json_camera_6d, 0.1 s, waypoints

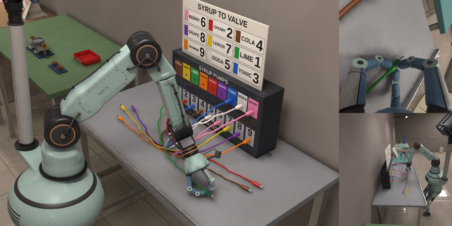R 141 291 1599, 40 91 -6, -48 15 -86, 15, tips 0 -17 132, 13 7 130, -13 8 132. Base. Camera 1101, 0 -85 -52
{"arm": {"position": [0.141, 0.291, 1.599], "rotation": [0.782, -0.374, -0.499, -0.479, 0.153, -0.865], "gripper": 0.015, "thumb": [0.000, -0.017, 0.132], "index": [0.013, 0.007, 0.130], "middle": [-0.013, 0.008, 0.132]}, "base": [0.000, 0.000, 0.000]}

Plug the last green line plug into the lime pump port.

{"arm": {"position": [0.140, 0.256, 1.581], "rotation": [0.676, -0.595, -0.436, -0.516, 0.040, -0.855], "gripper": 0.000, "thumb": [0.000, -0.010, 0.129], "index": [0.009, 0.005, 0.129], "middle": [-0.007, 0.002, 0.127]}, "base": [0.000, 0.000, 0.000]}
